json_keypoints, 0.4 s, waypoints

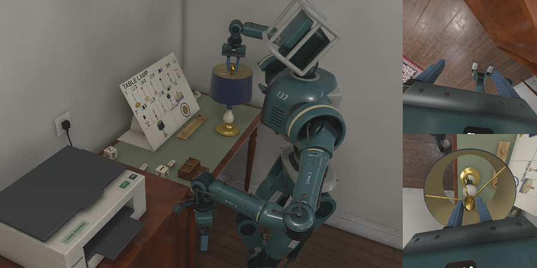R 152 -577 1078, 0 0 -100, 95 -30 0, 31. L 418 302 879, 0 1 -100, 0 -100 -1, 110. Base. Camera 586 1262 1885, -13 -83 -54, -99 13 4
{"right": {"points": [152.2, -577.5, 1197.9, 127.4, -569.8, 1078.1, 176.0, -585.0, 1077.8]}, "left": {"points": [418.4, 301.0, 998.9, 418.2, 236.7, 878.6, 418.2, 366.7, 879.3]}, "base": [0.0, 0.0, 0.000]}

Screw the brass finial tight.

{"right": {"points": [151.9, -577.2, 1197.7, 134.9, -586.7, 1077.8, 168.0, -568.2, 1077.6]}, "left": {"points": [418.6, 300.6, 999.6, 418.5, 236.4, 879.2, 418.5, 366.4, 880.0]}, "base": [0.1, -0.1, 0.000]}
